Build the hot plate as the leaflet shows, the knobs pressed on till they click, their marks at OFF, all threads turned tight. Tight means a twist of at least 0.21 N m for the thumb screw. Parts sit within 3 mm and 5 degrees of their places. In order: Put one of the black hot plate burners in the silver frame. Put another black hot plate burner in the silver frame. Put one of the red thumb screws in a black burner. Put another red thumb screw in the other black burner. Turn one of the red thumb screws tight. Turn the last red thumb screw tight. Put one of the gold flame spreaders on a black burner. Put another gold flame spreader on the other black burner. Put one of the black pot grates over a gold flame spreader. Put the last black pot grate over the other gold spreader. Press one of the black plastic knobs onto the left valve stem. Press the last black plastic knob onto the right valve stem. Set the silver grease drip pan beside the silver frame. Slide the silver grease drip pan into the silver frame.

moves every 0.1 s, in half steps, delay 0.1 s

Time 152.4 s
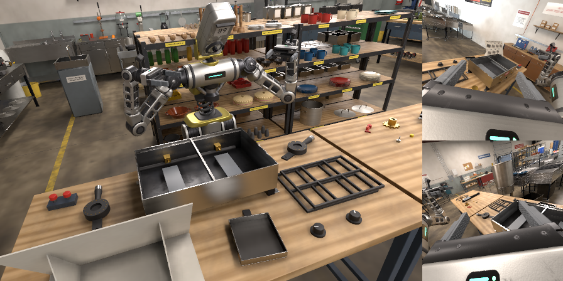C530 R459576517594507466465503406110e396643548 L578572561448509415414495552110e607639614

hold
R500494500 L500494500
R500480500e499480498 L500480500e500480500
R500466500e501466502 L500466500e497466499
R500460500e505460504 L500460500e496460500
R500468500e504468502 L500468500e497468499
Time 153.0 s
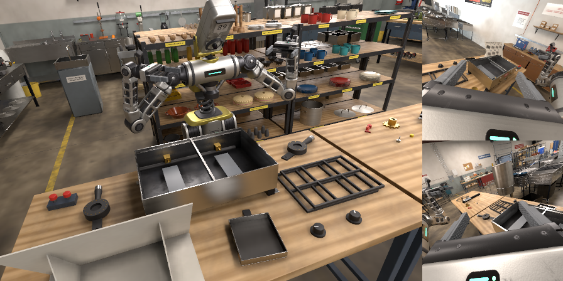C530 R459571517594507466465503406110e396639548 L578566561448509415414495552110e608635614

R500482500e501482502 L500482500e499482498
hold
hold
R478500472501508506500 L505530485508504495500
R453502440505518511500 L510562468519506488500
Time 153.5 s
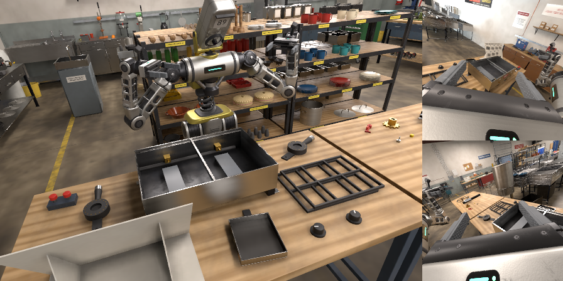C530 R459568517593507465465503406110e396634548 L578564561448509415415495552110e607630614

R435504418507526515500 L515586455525508484500
R426508407509530518500 L517600452529510479500
R423514404512532519500 L519606448530512476500
R423524404512532519500 L519608448530512476500
R424540408511532517500 L520608450530510476500
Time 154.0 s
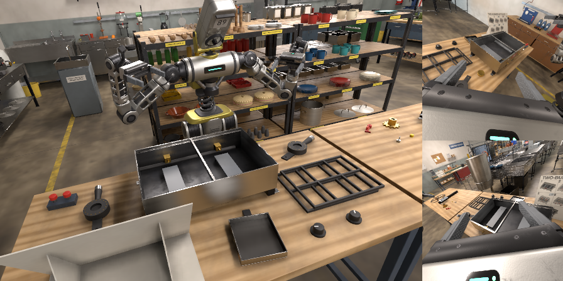C530 R440570494580524445442503418110e389625548 L582589548445539426419496559110e605633617

R426556412512532516500 L523606450529510475500e508490497
R432570418515532517500 L523604450529510475500e509488487
R436580424515532517500 L522604448526510474500e510486482
R440590431516532514500 L523604450526510474500e510486475
R443596439517532513500 L525602449525510472500e508486464
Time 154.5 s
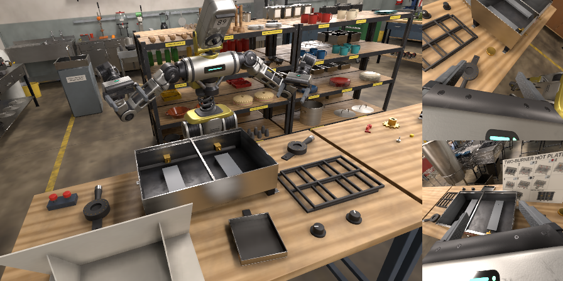C530 R422587472557542429421502438110e386623551 L588618534450568446425497566110e607631616

R447598441517534513500 L525602449525510472500e504488457
R448600443516534511500 L525602449525510472500e499492449
R448600443518532510500 L525600449524510471500e493496443
R446600444520532509500 L525596449521510470500
R447600446520532509500 L524586455519508474500
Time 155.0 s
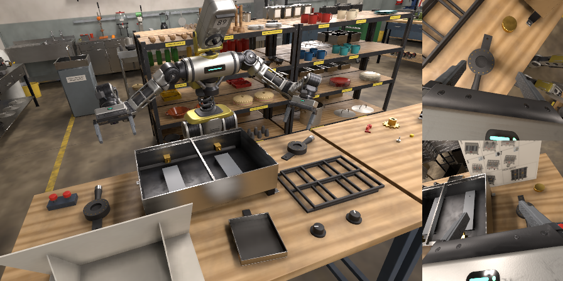C530 R407613456530559425407502464110e386625554 L594646521466589470432498573110e607629604

R448600447520532506500 L519568462515506479500
R450598446519532504500 L511538476508504486500
R450596446519532504500
R449596449521530503500
R450594451520530502500e527496445
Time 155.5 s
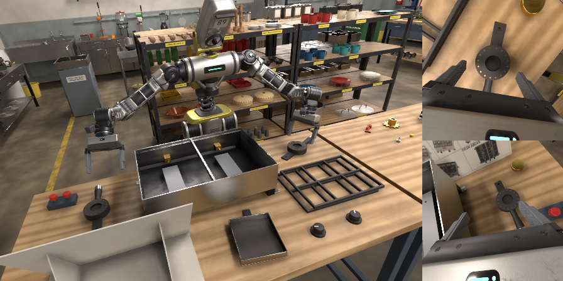C530 R393640442506574433400501492110e386621549 L597658515477595480435500576110e605628594

R455586455517528501500
R468570464514524500500
R482538478507514500500
hold
R502502499
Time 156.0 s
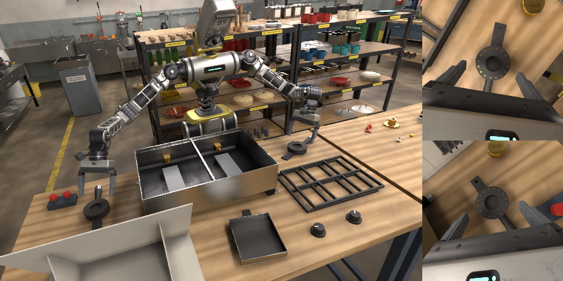C530 R384657433493582443401500512110e393620536 L597658515477595480435500576110e605628595

hold
hold
hold
hold
R499518475 L490522492500498500500
R496536453 L482544486
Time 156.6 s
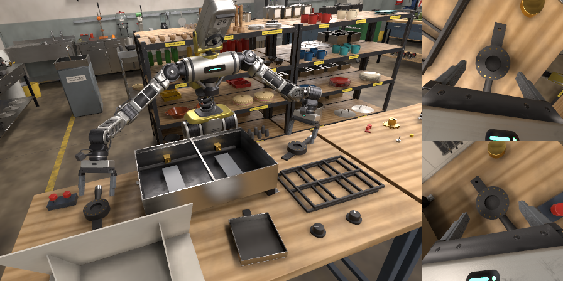C530 R384658433493582443401500512110e393621536 L597658515477595479435501576110e605628595

R499546456 L484554486
R500548477 L494548494
R500540493 L498536501
R501530497 L500524500500500500500
R499516498 L500514500
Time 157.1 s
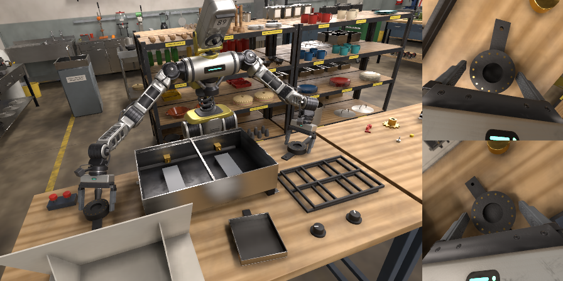C530 R384669425494582443401500511110e402621527 L595670513477595480435500576110e602631594

hold
R500498500
R500498500500500500460 L502498499500500500460
R500500500500500500460 L502498499500500500460
R500500500500500500460 L500500500500500500460
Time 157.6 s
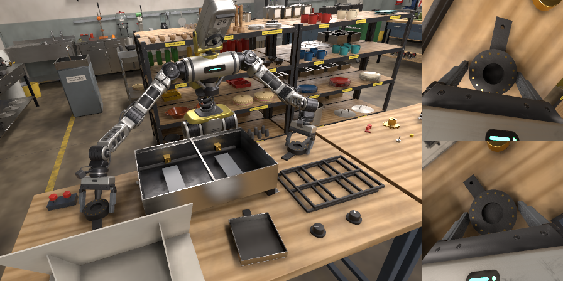C530 R384670425493582443401500511091e403622527 L595671513477595480435500576090e602632595

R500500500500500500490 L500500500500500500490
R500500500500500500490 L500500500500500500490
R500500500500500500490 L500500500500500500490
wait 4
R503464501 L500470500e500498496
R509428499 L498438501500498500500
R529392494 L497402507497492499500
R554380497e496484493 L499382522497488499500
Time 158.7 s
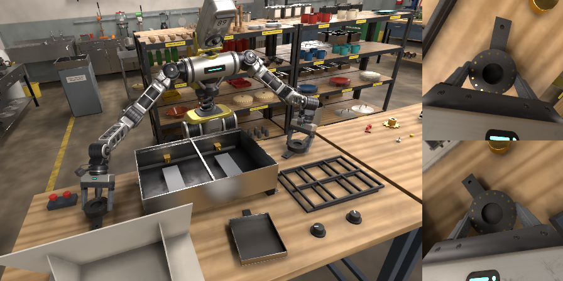C530 R385665425493583444401500512089e401620527 L594667513477595481434499575090e602631594

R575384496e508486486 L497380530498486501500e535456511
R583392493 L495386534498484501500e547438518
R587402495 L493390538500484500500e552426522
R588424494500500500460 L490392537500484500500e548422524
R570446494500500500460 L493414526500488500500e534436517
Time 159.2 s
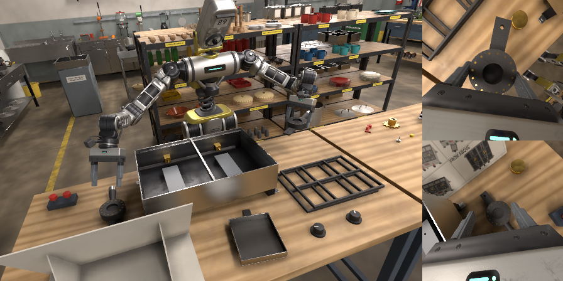C530 R404637424493582443401500512079e403616523 L593638520480595477425500566090e612618597

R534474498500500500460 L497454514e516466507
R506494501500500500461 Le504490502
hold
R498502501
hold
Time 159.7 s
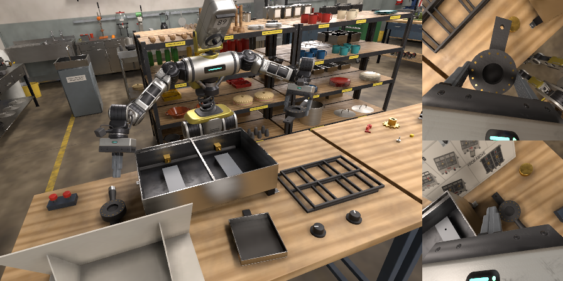C530 R413630423493582443401500512000e406615520 L592628524481595476421499562090e616610599

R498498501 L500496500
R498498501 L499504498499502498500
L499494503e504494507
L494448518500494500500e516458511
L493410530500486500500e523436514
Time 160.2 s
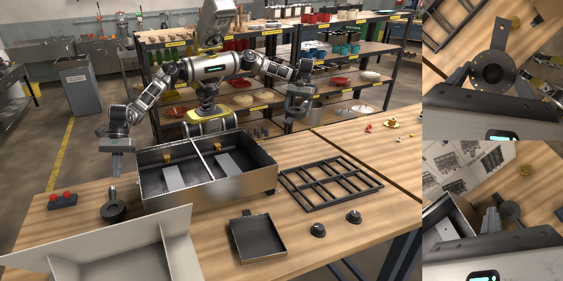C530 R413630423493582443401500512000e406615520 L592628524481595476421500562090e616610600

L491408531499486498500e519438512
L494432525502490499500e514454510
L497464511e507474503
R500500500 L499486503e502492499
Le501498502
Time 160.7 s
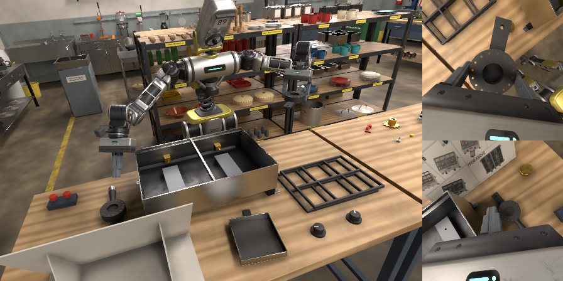C530 R413630423493582443401500512000e406615520 L591612529483595474416500554090e620597602

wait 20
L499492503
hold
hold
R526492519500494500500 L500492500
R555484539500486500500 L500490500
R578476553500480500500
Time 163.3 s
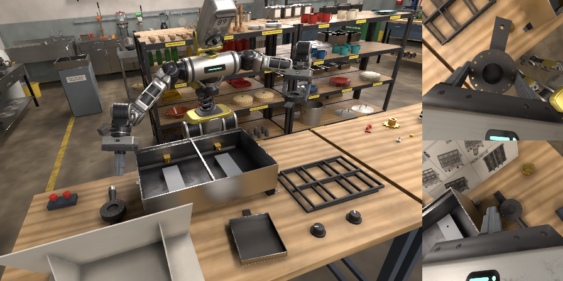C530 R417629426495582443400500509000e406615520 L591612529483595474416500555090e620597602

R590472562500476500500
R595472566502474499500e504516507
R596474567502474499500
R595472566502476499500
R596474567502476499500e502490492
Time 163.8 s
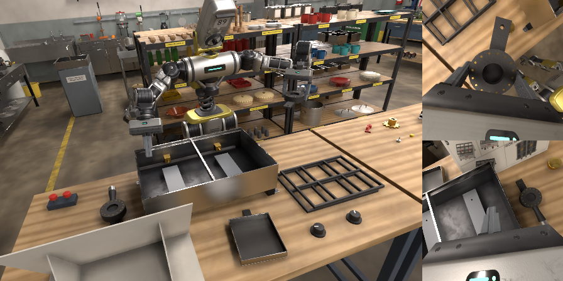C530 R441622442507582443401499487000e405619523 L591612529483595474416500555090e620597602

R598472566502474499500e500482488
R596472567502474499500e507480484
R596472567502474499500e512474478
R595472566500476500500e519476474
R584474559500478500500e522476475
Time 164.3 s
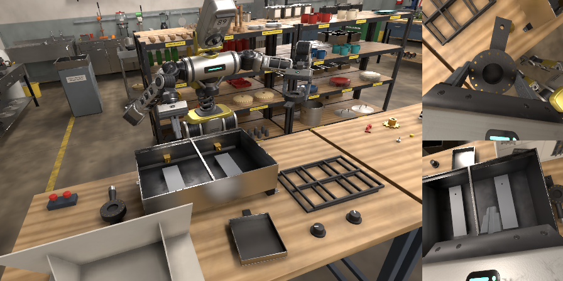C530 R467615459520582446406499465000e407615519 L591612529483595474416500555090e620597602

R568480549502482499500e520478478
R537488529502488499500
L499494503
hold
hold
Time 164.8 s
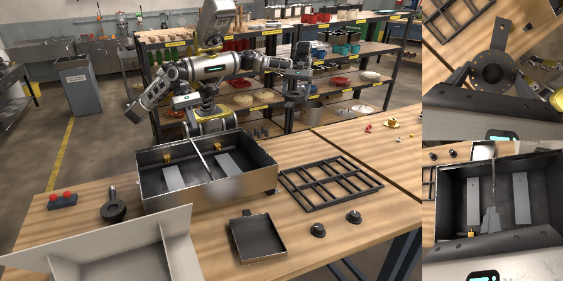C530 R479611467526582449411499455000e411611515 L591612529483595474416500555090e620597602

B499500499
B493500490
B481500475
L495490503 B467501457
R493496507 B457502444
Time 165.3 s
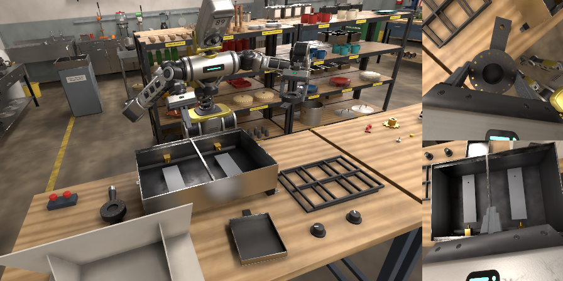C530 R470612472523582448409500459000e407611521 L585613529482595476419500559090e618597601

R494496506499502498500 L495490503 B451503436
B450503435
B454503439
B462502449
L503494501 B473501464
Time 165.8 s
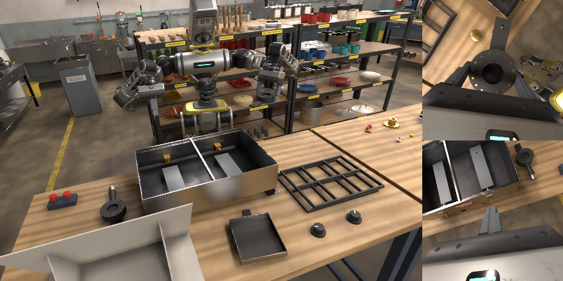C530 R433611506511582443402500482000e382611566 L557612534477595480435500576090e606597596

B487500482
R502502496 L504496500 B502500490
R504502495 L504496500 B515500483
R500502496 L501496497 B527500467
B538499451
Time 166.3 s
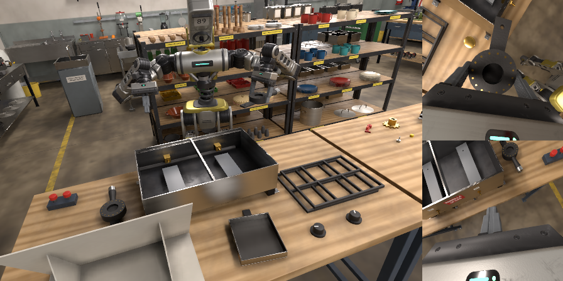C530 R423611512506582443401500490000e376611580 L549612531475595482441500581090e602597591

R494502499 L495494496 B546497440
L496494498 B551496433
B553496430
R498500504 B551497432
B546497438
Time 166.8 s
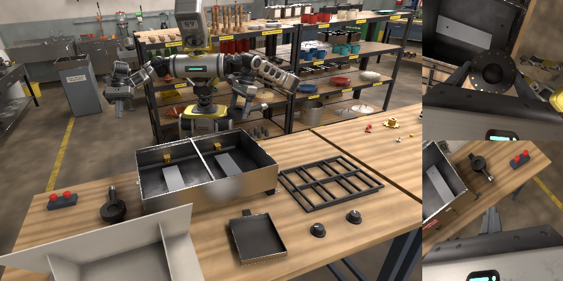C530 R391611504492582443401500513000e364611581 L518612492472595488462500592090e586597541

B538498448
B529499462
R502498503 B517500478
R504496502 B507500495
R506496501 L508490505 B509500513
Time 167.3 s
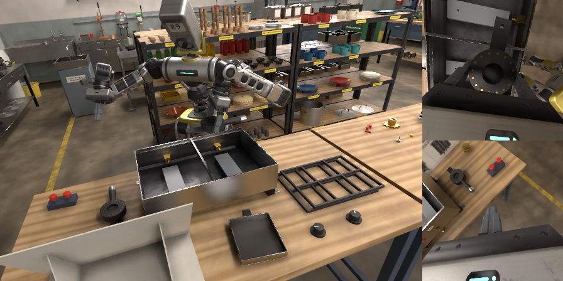C530 R371612503484582445404500528000e354611584 L495612472471595493476500597090e566597506

B521500531
R501502494500498500500 B535501546
L500500493 B546502558
R501502497 L502496499 B552503565
B553504567
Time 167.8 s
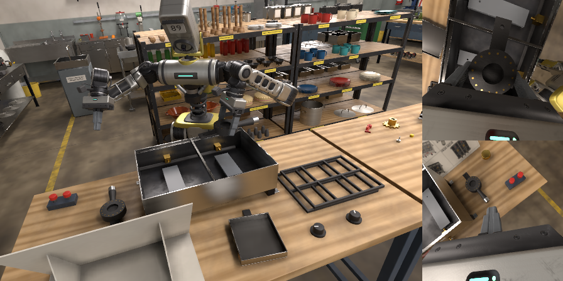C530 R383611473493582443401500512000e353611556 L510612462472595488461500592090e574597506

B549503564
B542502556
B533501544
B521501528
hold
